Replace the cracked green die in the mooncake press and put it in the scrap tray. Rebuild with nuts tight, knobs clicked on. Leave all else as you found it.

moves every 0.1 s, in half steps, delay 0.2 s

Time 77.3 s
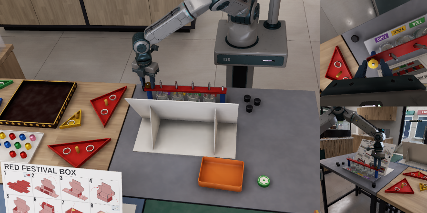C544 R456773569501600500586499449038e535677582

R500500500500494500461
R500500500500462500500
R500500500500428500500
R503500499498410499500
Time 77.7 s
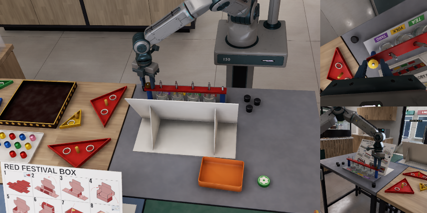C544 R456773569500600500588500453027e534677582

R500500500499406497500
R500500500501406498500
R500500500500408500500
R502500501500408500500
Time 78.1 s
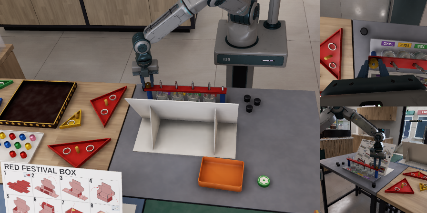C544 R456773569500600500599500517027e531673588

R502502501498408499500
R502502501498408499500
R500502500498408499500
R500502500498406499500
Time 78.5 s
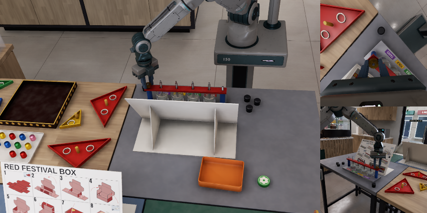C544 R455772569499600500566501575027e528670593

R500502500498406499500
R500502500498408499500
R502502501500408500500
R502502501500408500500
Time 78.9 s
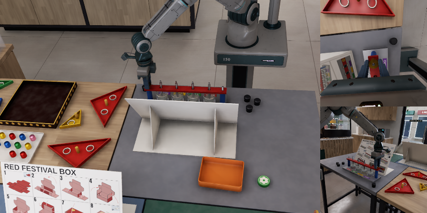C544 R455772569499600499502501600027e524669599

R502502501501408498500
R500500500499408497500
R500500500498408499500
R500500500498408499500
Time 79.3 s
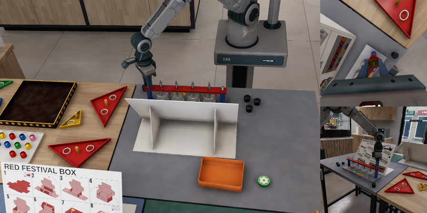C544 R455772569500600499438500578027e521668604

R500500500498408499500
R500502500498408499500
R500502500498408499500
R500502500498408499500
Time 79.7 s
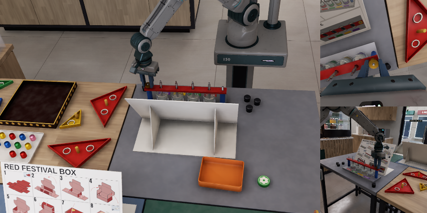C544 R455772569500600499402500521027e517667609

R500502500498408499500
R500502500498408499500
R500502500498408499500
R500502500498408499500
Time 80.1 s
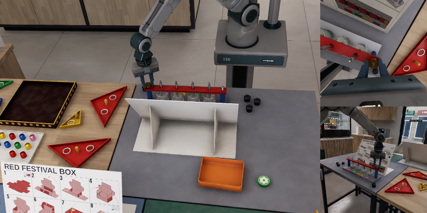C544 R455772569500600500411500454027e514668614

R499500502498406499500
R499500502498406499500
R500500500498408499500
R500500500498412499500
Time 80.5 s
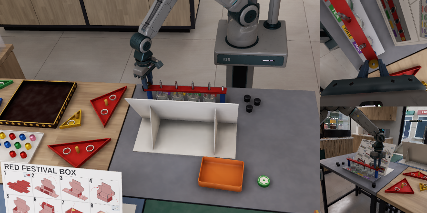C544 R455772569500600500461500408027e510669619

R500500500498438499500
hold
hold
hold
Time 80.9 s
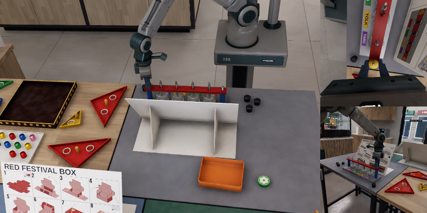C544 R455772569500600500513500401027e508670622

R500502500498550499512
R502502501500600500500
R503502499500620500500
R504502497500620500500
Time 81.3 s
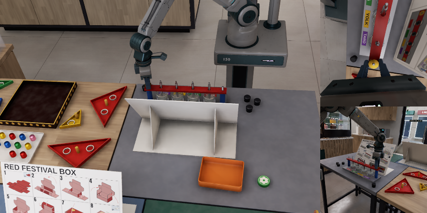C544 R455772569500600500488500401039e510669620

R501502498500620500500
R500500500503620499500
R500500500503620499500
R500500500502620501500
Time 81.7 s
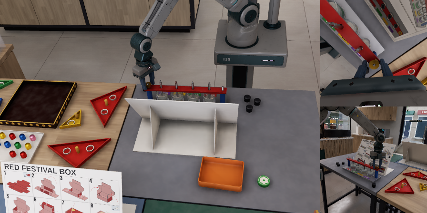C544 R456773569500600499415500447039e515668613

R500500500500620500500
R500500500500620500500
R500500500501620498500
R502500501503620499500
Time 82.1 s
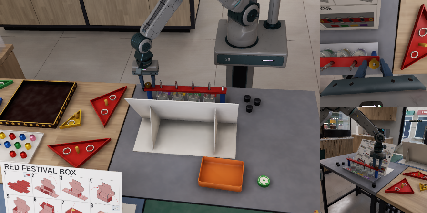C544 R456773569500600499406500533039e519667607

R500500500502620501500
R500500500500620500500
R500498500500620500500
R500498500500620500500
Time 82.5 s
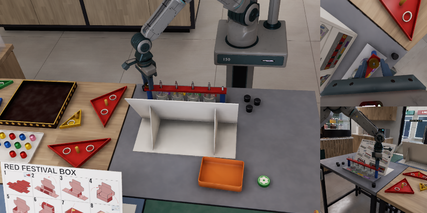C544 R456773569500600499467501594039e524668600

R500500500500620500500
R500502500501620498500
R500500500501620498500
R500500500502620501500
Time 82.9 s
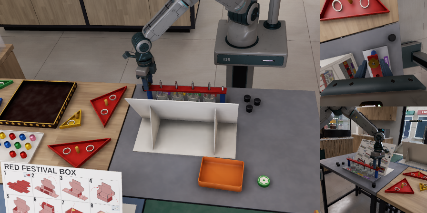C544 R456773569500600499553501585039e528671593

R500498500502620501500
R500498500500620500500
R500500500500620500500
R500500500500612500500
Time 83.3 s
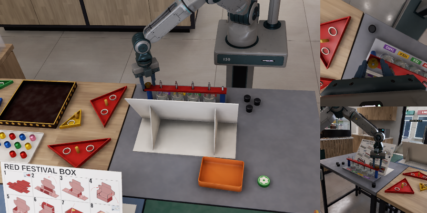C544 R456773569500600500599500512039e532674586

R500500500502570501500
R499500502502526501500
hold
R500500500
